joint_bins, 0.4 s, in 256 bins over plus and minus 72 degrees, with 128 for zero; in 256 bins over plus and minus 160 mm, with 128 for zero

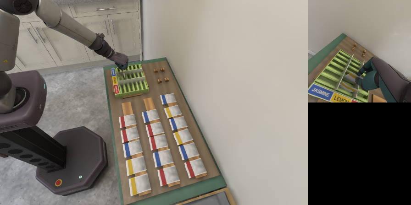R joints -6 42 28 107 86 -32 -69, 544 208 142, -1 3 -100, 100 -8 -2, 0, tips 15 40 123, 16 55 125, 7 45 62, -10 42 56, -22 42 51. Torso joints 709. Base. Camera 519 -515 808, 18 54 -82, 96 -26 3

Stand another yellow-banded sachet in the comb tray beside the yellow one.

126 135 126 127 117 127 139 0 129 129 128 128 128 128 128 128 128 128 128 128 128 128 128 128 128 128 128
